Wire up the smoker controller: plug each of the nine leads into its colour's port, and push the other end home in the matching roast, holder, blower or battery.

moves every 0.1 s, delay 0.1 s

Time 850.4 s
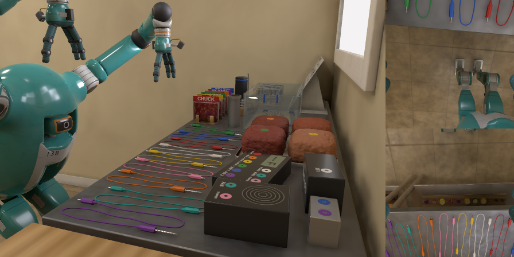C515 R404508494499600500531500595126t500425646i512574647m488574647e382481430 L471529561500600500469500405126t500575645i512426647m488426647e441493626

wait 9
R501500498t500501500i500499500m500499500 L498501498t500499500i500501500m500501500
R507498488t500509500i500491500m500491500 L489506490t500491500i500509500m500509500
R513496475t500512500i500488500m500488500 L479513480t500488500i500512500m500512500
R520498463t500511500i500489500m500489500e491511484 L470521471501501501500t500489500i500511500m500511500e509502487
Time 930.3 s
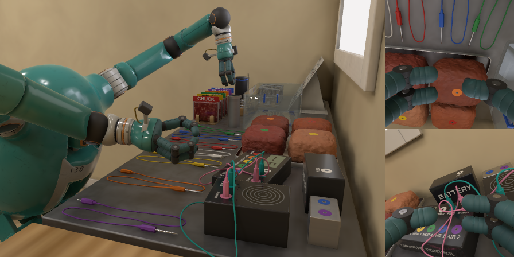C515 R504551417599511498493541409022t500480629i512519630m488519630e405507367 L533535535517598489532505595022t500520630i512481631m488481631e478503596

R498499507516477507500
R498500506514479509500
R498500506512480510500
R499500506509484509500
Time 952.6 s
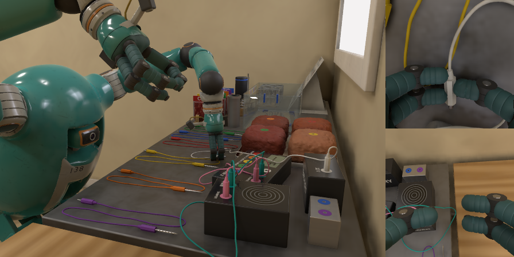C515 R495518370570566474466500406022t500480630i512519631m488519631e387507364 L517585481507600495494505600004t500511628i512491630m488491630e499510556

Lt500481486i500516490
hold
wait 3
L502487496499499501500
L505474492497497502500
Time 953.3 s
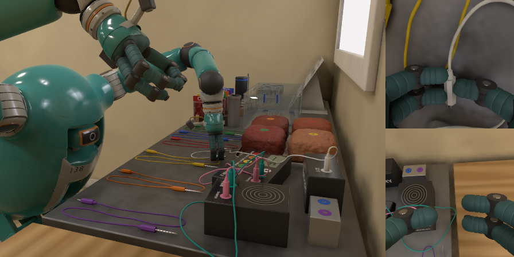C515 R495518370570566474466500406022t500480630i512519631m488519631e387507364 L517585481507600495494505600004t500511629i512491630m488491630e499510556

L509471485491492505500
L512475480486487508500
L513479478483485510500
L512483479482484511500e502506505
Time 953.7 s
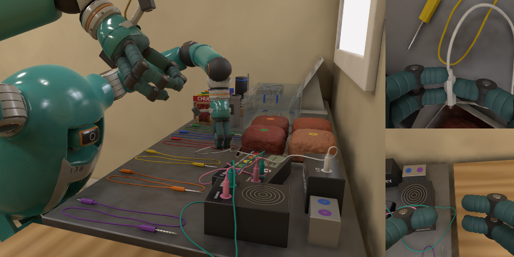C515 R495518369570566474466500406022t500480630i512519631m488519631e387507364 L520575476502599486484514598004t500511629i512491630m488491630e498509556

L512485480481483512500e502507507
L511487481481483512500
L510489482481483511500
L510490483481483511500
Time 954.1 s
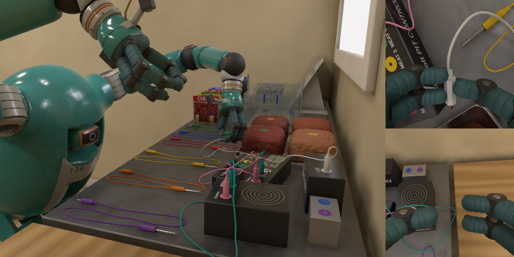C515 R495518370570566474466500406022t500480630i512519631m488519631e387507364 L525567466492591459457535583003t500511629i512491630m488491630e499513559

L509490483481483512500
L509491483481482512500
L508492483481482511500
L509492483481483511500e500512511
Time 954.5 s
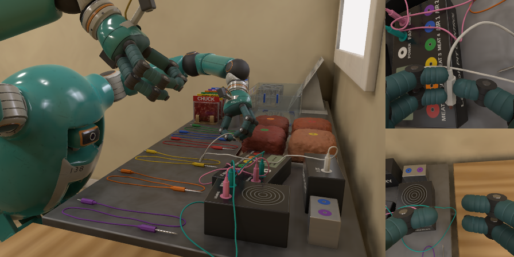C515 R495518370570566474466500406022t500480630i512519631m488519631e387507364 L530561456493571430428545553003t500511629i512491630m488491630e500519565

L509492482480483511500e501510506
L509493481481483511500
L509493480481483512500
L509493478480483512500
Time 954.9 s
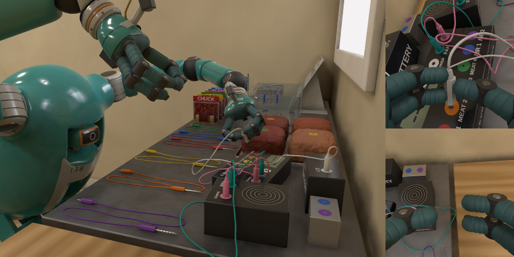C515 R495518370570566474466500406022t500480630i512519631m488519631e387507364 L535557448504547412411542518003t500511629i512491630m488491630e500524568

L510495477481483511500
L511497475481483511500
L512500473482484510500
L512505473485485509500
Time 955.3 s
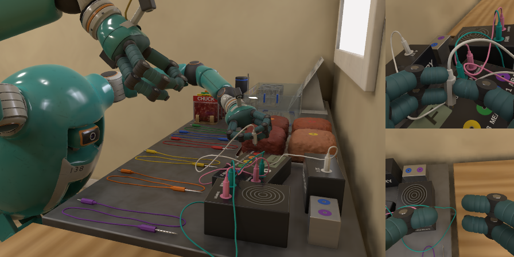C515 R495518370570566474466500406022t500480630i512519631m488519631e387507364 L539555439519525405405528488003t500511629i512491630m488491630e502528563

L510510476488488507500
L508512481491492505500
L505509490495496503500
hold
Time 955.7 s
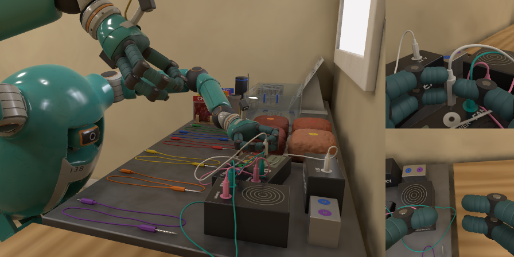C515 R495518369570566474466500406022t500480630i512519631m488519631e387507364 L544558427537508407407509464003t500511629i512491630m488491630e504533551

hold
hold
hold
L500500500
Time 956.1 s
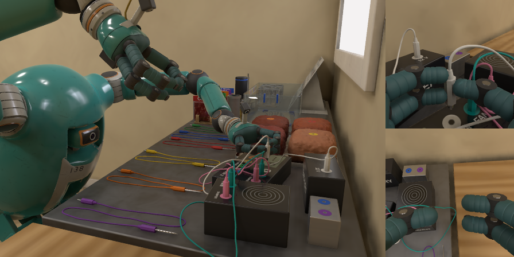C515 R495518370570566474466500406022t500480630i512519631m488519631e387507364 L545559426538506408407508463003t500511629i512491630m488491630e504535551

hold
L500504500
L500510500
L500511500
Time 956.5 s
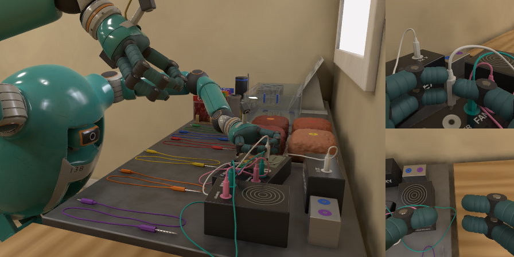C515 R495518370570566474466500406022t500480630i512519631m488519631e387507364 L545559426538506408407508463003t500511629i512491630m488491630e504535551

L500508500
L500506500
L500506500
L500506500
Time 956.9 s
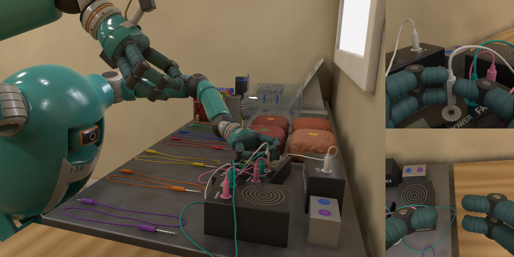C515 R495518370570566474466500406022t500480630i512519631m488519631e387507364 L545563426538506408407508463003t500511629i512491630m488491630e504539550

L499506499
L499504499
L500503500
hold
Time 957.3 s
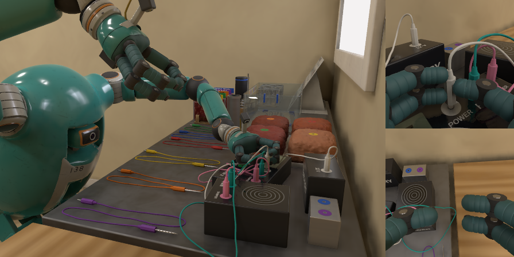C515 R495518370570566474466500406022t500480630i512519631m488519631e387507364 L545565426538506408408508463003t500511629i512491630m488491630e504540550

hold
L500507501501500500500
L499512501
L499516501502500501500
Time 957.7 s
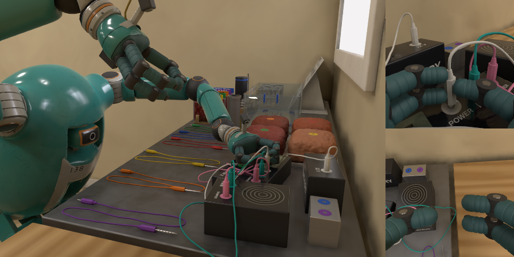C515 R495518370570566474466500406022t500480630i512519631m488519631e387507364 L545566426538506408408509463003t500511629i512491630m488491630e504541550

L499519502503500502500
L499523502
L499523502503500502500
L499524503
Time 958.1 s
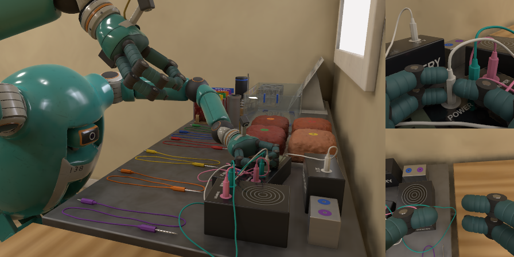C515 R495518370570566474466500406022t500480630i512519631m488519631e387507364 L545567426538507408408509462004t500511629i512491630m488491630e504542550

L499523502503501502500
L500518502502501502500
L500511501501501501500
L500505501500500501500
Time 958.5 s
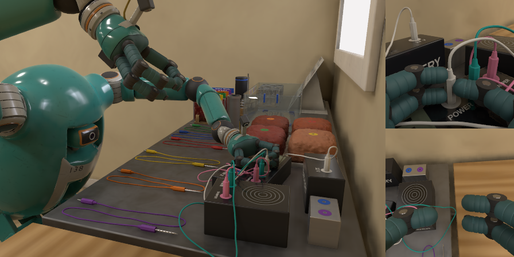C515 R495518370570566474466500406022t500480630i512519631m488519631e387507364 L545567426538507408408509463004t500511629i512491630m488491631e504541550

L500500500499500500500
L500498500
hold
hold
Lt500483487i500515490m500516490
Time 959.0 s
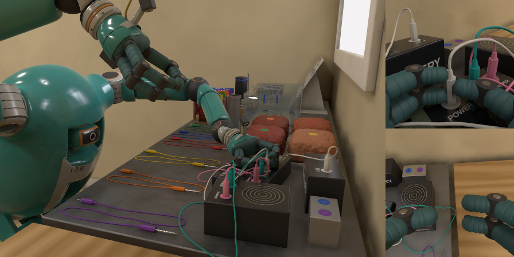C515 R495518369570566474466500406022t500480630i512519631m488519631e387507364 L545567426538507408408509463003t500511629i512491630m488491630e504541550

Lt500492494i500505495m500506495
Lt500505500i500494499m500495499
Lt500509502i500490500m500490500
Lt500510503i500490501m500489501
Lt500508501m500492501
Lt500503500i500497501m500497501
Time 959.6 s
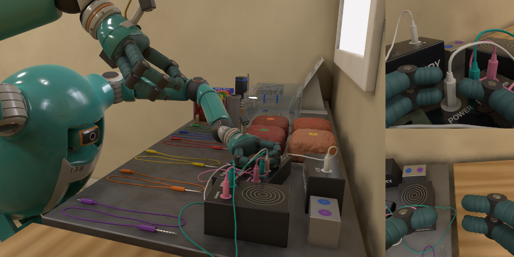C515 R495518370570566474466500406022t500480630i512519631m488519631e387507364 L545566426538506408408509463014t500516629i512485630m488485630e504541550

Lt500500499
L498500504m500501500
L495497511i500501500
L492489520t500499500
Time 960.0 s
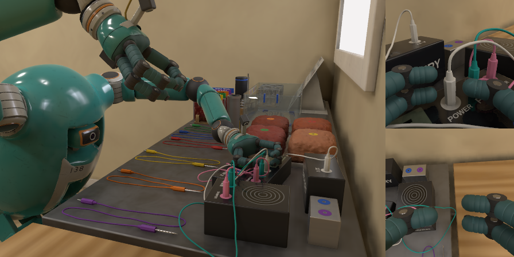C515 R495518370570566474466500406022t500480630i512519631m488519631e387507364 L545567426538507408408509463024t500521630i512480631m488480631e504541551

L490478527
L489472528500500499500
L489473524500501497500
L489476522500501491500
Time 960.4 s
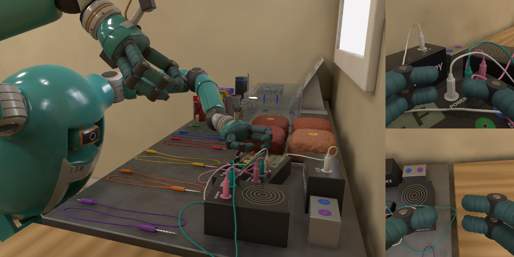C515 R495518370570566474466500406022t500480630i512519631m488519631e387507364 L540558438538506408408509462022t500520630i512481631m488481631e503532562

L487477524499502483500
L486479525499503477500
L487482525499503474500
L487485524499503473500
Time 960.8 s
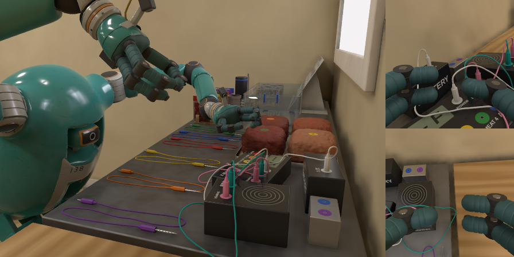C515 R495518370570566474466500406022t500480630i512519631m488519631e387507364 L534548448536497407412530465022t500520630i512481631m488481631e499528574

L487487523498504473500
L487490522497504473500
L488492521497504472500
L489493520496505472500e493503515
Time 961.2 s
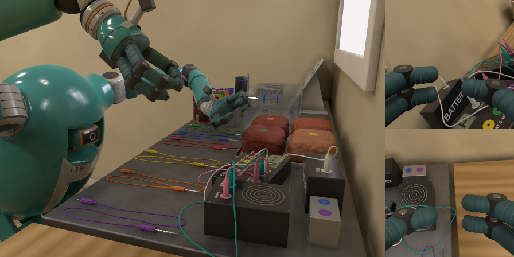C515 R495518370570566474466500406022t500480630i512519631m488519631e387507364 L529541459527482406430563467022t500520630i512481631m488481631e495532584

L489495520496505472500e495499509
L489497519496505472500
L490496519495505472500
L490497519495505473500
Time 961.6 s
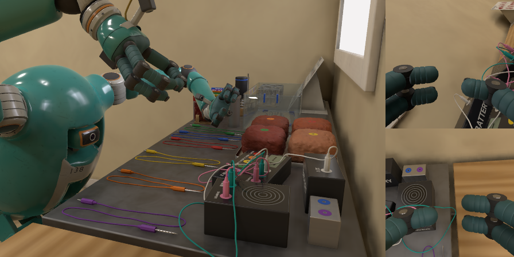C515 R495518369570566474466500406022t500480630i512519631m488519631e388507364 L523539468510469406460586467022t500520630i512481631m488481631e493533590

L491499518495506473500
L491499517495506472500
L491499517494507473500e501498498
L491499517494507473500e502498496
